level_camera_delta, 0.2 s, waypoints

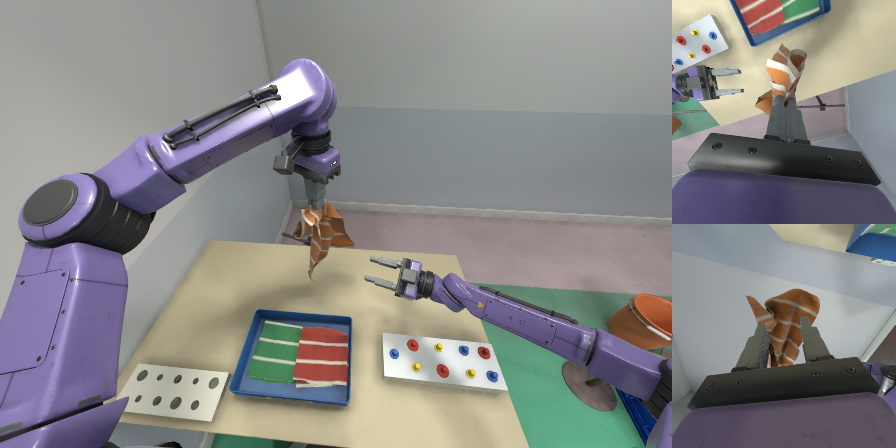R 98 517 356, -93 6 37, -32 39 -87, 45. L -43 307 388, 0 100 -1, -81 1 59, 3. Base. Head 3 44. Camera 1536, 0 70 72, 100 0 0

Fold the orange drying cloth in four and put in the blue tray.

R500501493492501500500 L504499502500486500498 B500500499 E503501
